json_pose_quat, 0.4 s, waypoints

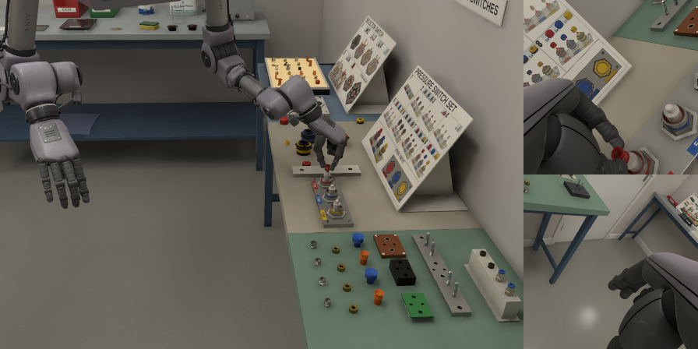R 350 -300 213, 0 0 -100, 100 0 0, 96, tips 15 -12 123, 26 105 124, 5 106 125, -16 106 122, -40 102 103. L 369 382 77, 0 0 -100, -74 -68 0, 3, tips 15 -32 125, 21 -56 127, 5 -44 67, -11 -41 60, -27 -38 55. Base. Camera 1361 -521 781, -72 49 -49, 56 83 1
{"right": {"position": [0.350, -0.300, 0.213], "rotation": [0.000, -0.707, -0.708, 0.000], "gripper": 0.096, "thumb": [0.015, -0.012, 0.123], "index": [0.026, 0.105, 0.124], "middle": [0.005, 0.106, 0.125], "ring": [-0.016, 0.106, 0.122], "little": [-0.040, 0.102, 0.103]}, "left": {"position": [0.369, 0.382, 0.077], "rotation": [0.001, -0.915, 0.402, 0.002], "gripper": 0.003, "thumb": [0.015, -0.032, 0.125], "index": [0.021, -0.056, 0.127], "middle": [0.005, -0.044, 0.067], "ring": [-0.011, -0.041, 0.060], "little": [-0.027, -0.038, 0.055]}, "base": [0.000, 0.000, 0.000]}

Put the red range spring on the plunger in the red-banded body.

{"right": {"rotation": [-0.001, -0.706, -0.708, 0.001]}, "left": {"position": [0.370, 0.382, 0.063], "rotation": [0.001, -0.916, 0.402, 0.002], "gripper": 0.000, "thumb": [0.016, -0.039, 0.123], "index": [0.020, -0.050, 0.124], "ring": [-0.011, -0.041, 0.061]}}
